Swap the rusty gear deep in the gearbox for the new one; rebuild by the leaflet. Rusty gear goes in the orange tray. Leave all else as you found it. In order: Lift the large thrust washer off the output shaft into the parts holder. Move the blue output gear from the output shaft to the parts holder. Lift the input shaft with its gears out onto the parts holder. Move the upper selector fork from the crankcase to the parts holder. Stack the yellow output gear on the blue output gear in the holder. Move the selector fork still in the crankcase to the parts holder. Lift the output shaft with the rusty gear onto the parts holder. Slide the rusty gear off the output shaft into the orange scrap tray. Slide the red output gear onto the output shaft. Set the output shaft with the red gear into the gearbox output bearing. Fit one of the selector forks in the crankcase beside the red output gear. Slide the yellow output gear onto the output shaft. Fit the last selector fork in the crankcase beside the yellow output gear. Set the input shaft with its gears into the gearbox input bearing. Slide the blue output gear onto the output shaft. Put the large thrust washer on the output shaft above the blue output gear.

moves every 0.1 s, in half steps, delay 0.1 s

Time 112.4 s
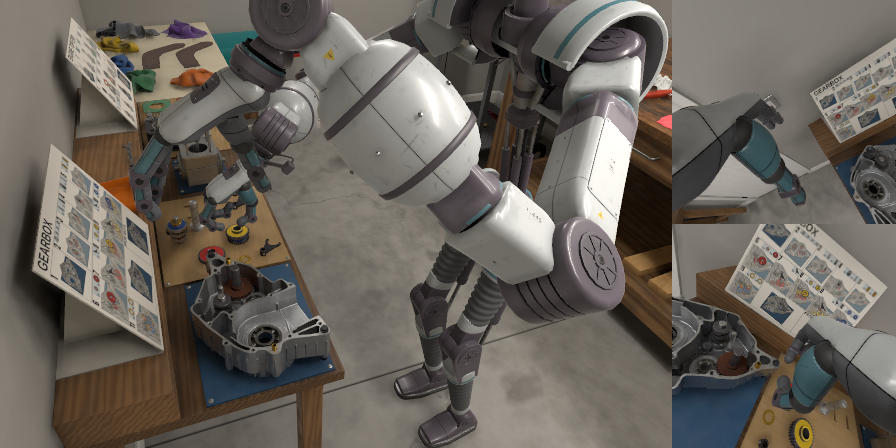C538 R445684478496600498409495459014t525533633i526581635m509554593e491645604 L462592386499600500594500535119t522514652i530370654m506370654e573606366

R517518416500506502500t500503498i501495498m500500497
R513534439t499500500i499500500m500501500
R506540467500502500500t500503500i500498500m500500499
R502538488t500500501i500503501m500500502
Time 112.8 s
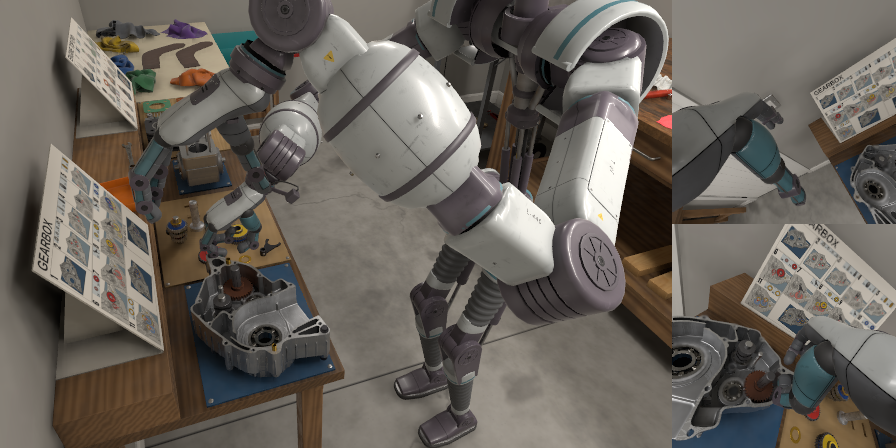C538 R448688459495600499407495463010t524536633i526579635m509554592e490651584 L462592386499600500594500535119t522514652i530370654m506370654e573606366

R500524498
hold
hold
hold
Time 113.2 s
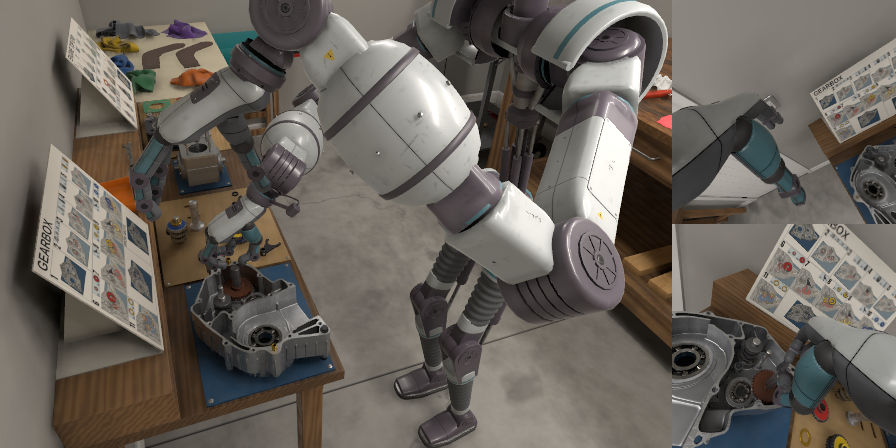C538 R448692459495600498407495464011t524536633i526581635m509554593e491653584 L462592386499600500594501535119t522514652i530370654m506370654e573606366

R500518500
R500532500
R502536502
R500528502e504504503
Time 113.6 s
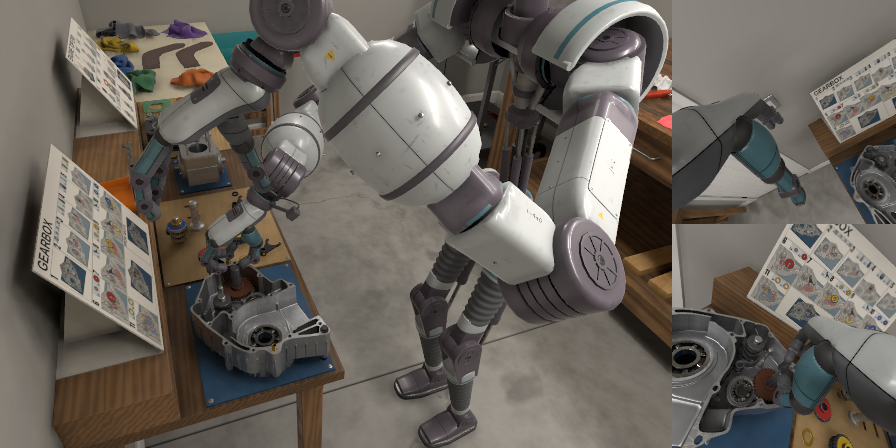C538 R449697459496600498407495464011t524536633i526581635m509554593e493655584 L462592386499600500594500535119t522514652i530370654m506370654e573606366

R498516500
R498506500
hold
Ri500499500
